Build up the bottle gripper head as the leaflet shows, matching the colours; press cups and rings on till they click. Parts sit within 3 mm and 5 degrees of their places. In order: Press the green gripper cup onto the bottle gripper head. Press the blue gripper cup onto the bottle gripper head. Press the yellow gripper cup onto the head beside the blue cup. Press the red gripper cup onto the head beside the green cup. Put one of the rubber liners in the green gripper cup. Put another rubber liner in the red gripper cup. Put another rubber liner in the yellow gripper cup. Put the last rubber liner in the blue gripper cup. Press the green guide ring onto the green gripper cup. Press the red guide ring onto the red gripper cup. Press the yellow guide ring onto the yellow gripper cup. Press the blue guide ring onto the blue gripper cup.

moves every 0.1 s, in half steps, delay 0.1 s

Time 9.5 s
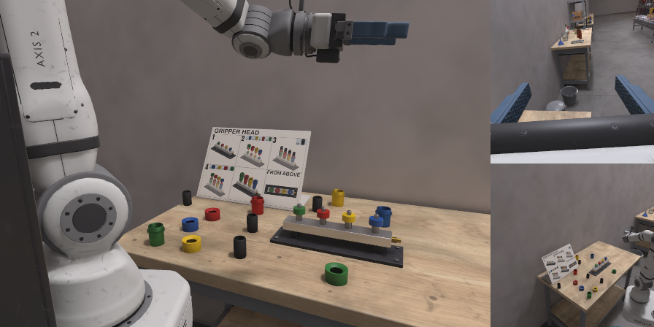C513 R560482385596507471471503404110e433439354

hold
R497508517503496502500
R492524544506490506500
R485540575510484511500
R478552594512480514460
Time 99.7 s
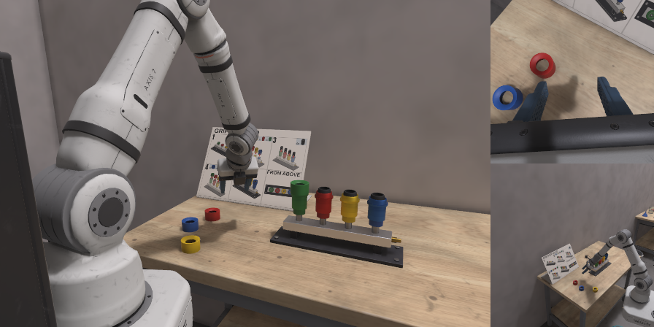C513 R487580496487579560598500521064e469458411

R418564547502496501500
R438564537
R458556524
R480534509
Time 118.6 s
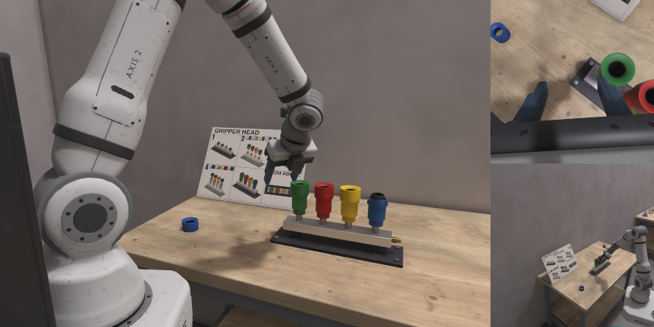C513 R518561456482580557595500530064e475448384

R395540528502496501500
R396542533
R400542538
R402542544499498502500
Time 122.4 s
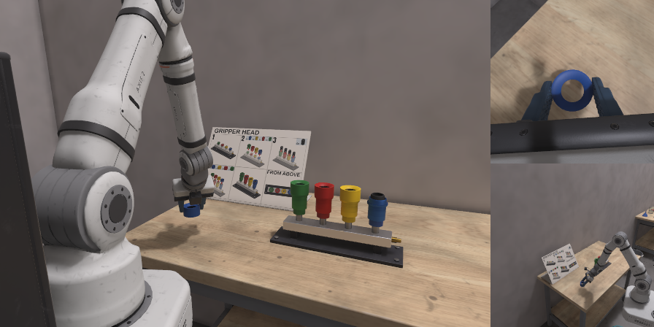C513 R457588487480579558595500532050e457457415

R571426452500498500500
R579440447
R586454442500498500500
R590464440
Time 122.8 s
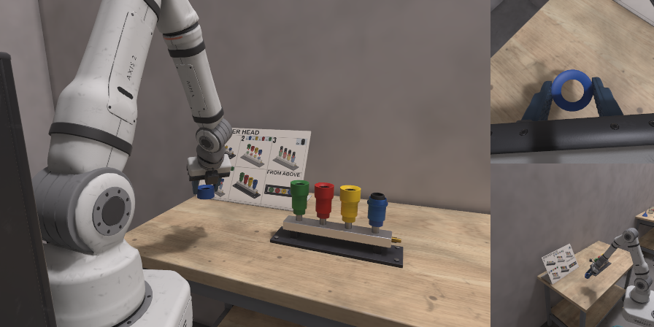C513 R470572478479579558594500533050e460448398

R594472440
R597474444
R599474447498502499500
R601474451
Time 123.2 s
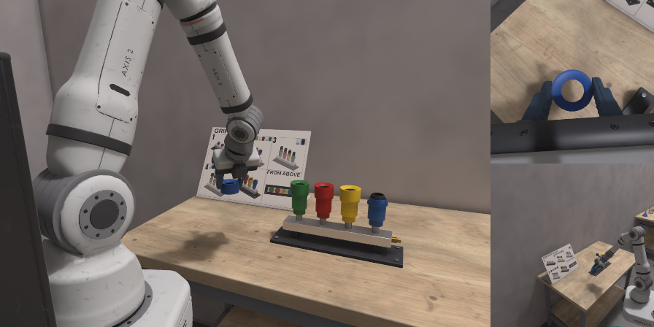C513 R489566466479578558594500534050e465446388

R603474457498504499500
R605476460
R608476467
R609476470500502500500
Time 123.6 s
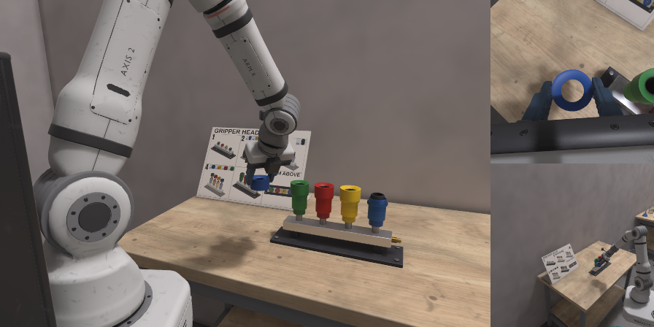C513 R509560457480579558595500532050e471446383

R610476475
R609476477501502498500
R611476482
R611478485
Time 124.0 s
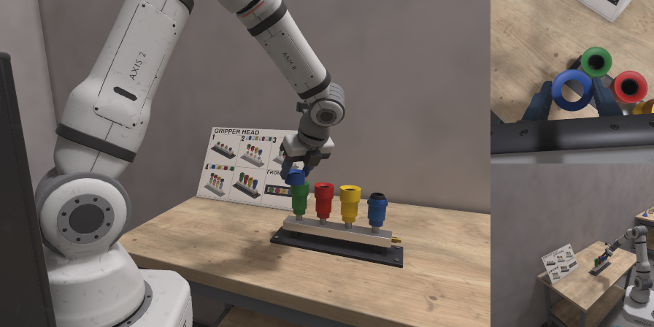C513 R532555452481579558595500531050e481450382

R612480488500500500500
R612480488500498500500
R612486488500496500500
R612496488
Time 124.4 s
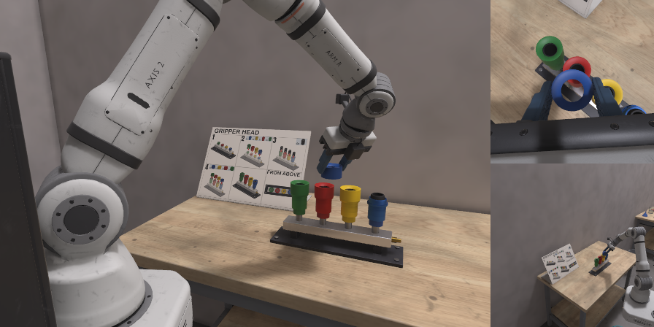C513 R554551449480579558595500531050e493457383

R607514489500496500500
R595530489501496498500
R565548492
R537554497
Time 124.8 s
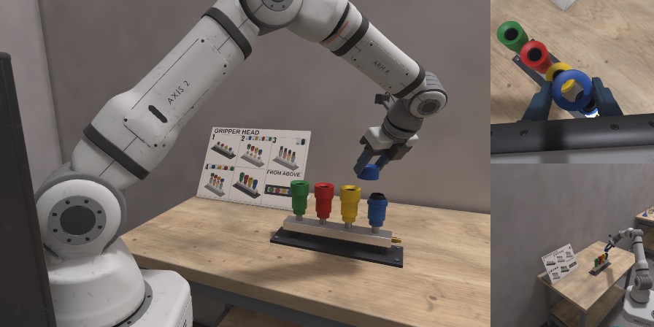C513 R575553447478579557594501535050e508469384

R514536499500500500500
R504514500
hold
hold
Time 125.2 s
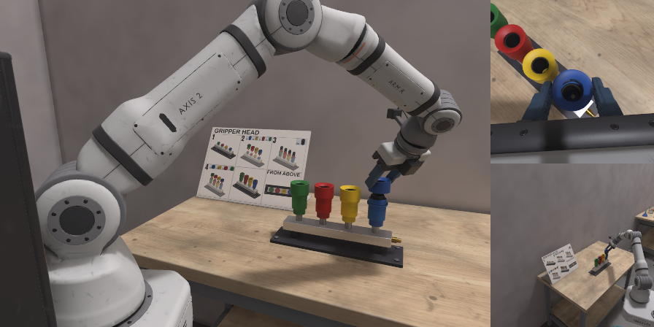C513 R581561447478579558594500535050e514475385

hold
R498512499
R497526498
R497534498
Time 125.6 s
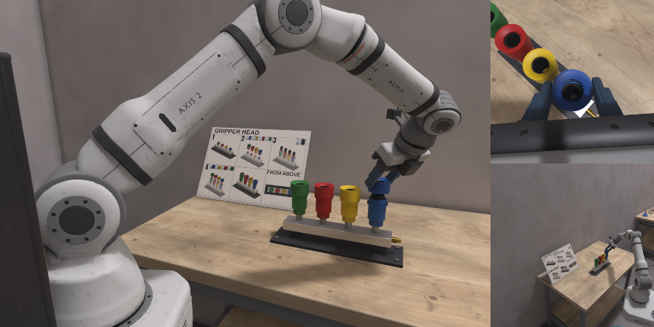C513 R580561447478579558594500535050e514475385

R500532500
R500526500
R500524500
R500518500
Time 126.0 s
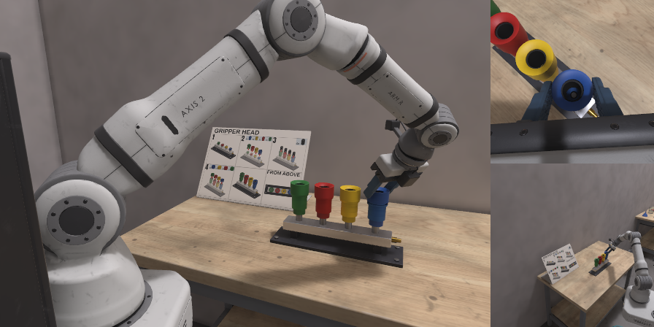C513 R580568447478579558594500535050e515477386

R500522500
hold
hold
R499508502
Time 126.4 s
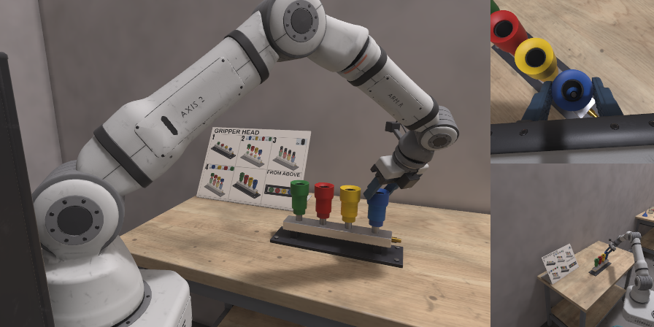C513 R580568446478578558594500535050e516478386

R499496502
R499494502
hold
hold
R500492500500500500510
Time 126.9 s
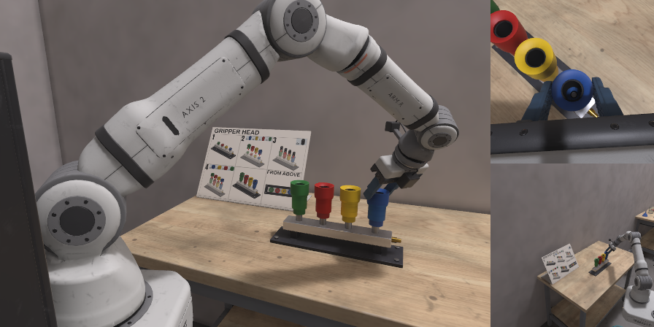C513 R580568446478579558594500535050e515477386

hold
hold
hold
hold
R500502500
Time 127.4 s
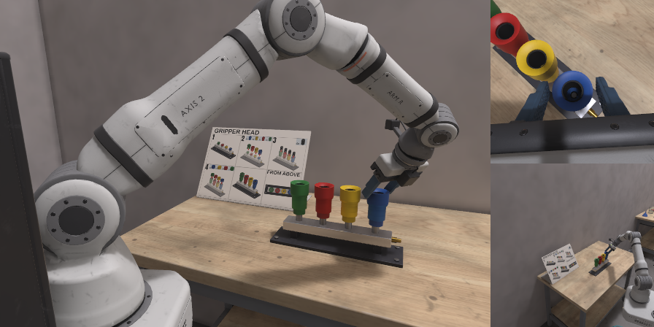C513 R580567446478579558594500535060e515477386

hold
hold
R502474492
R506446483
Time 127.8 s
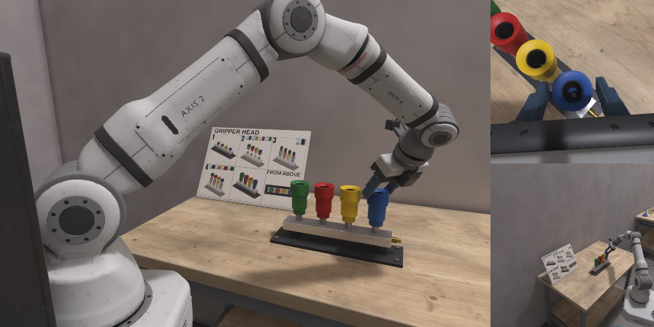C513 R580567446478579558594500535060e515477386

R514420462
R520416444
R526418429
R527424428500500500520
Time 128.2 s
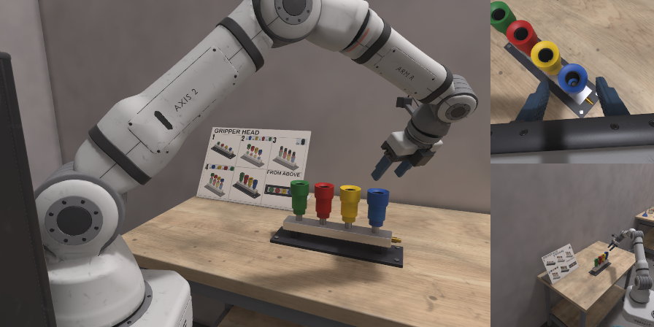C513 R583552438478579558594500535060e513472381

R523438434
R519452449
R511474469
hold
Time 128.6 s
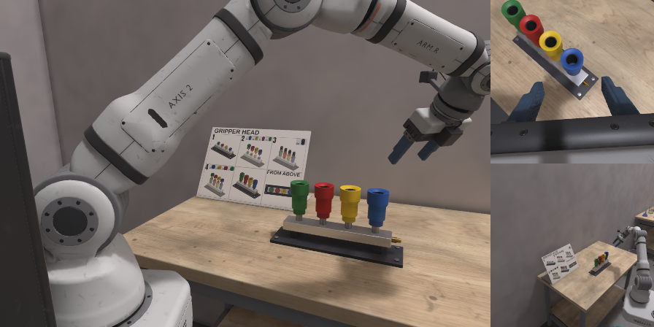C513 R588540426479579558594500535079e512470374

hold
hold
hold
hold
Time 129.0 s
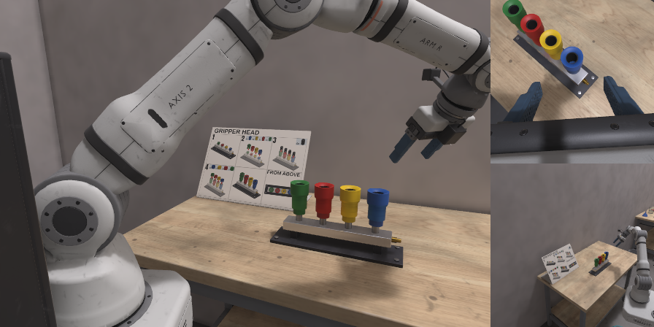C513 R588540425478579558594500535080e512470374

hold
hold
hold
hold
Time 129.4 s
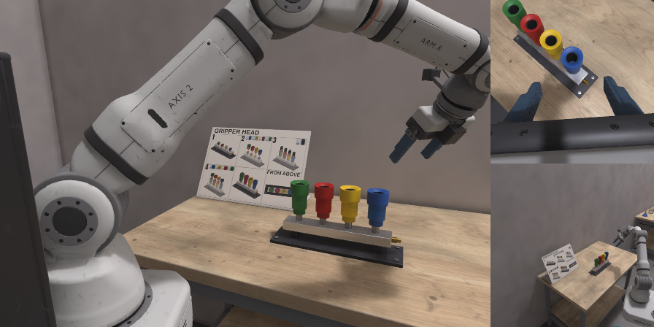C513 R588540425478579558594500535080e512470374

hold
hold
hold
hold
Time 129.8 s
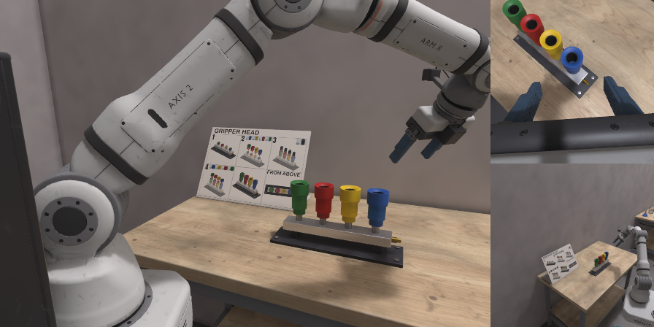C513 R588540425478579558594500535080e512470374

done
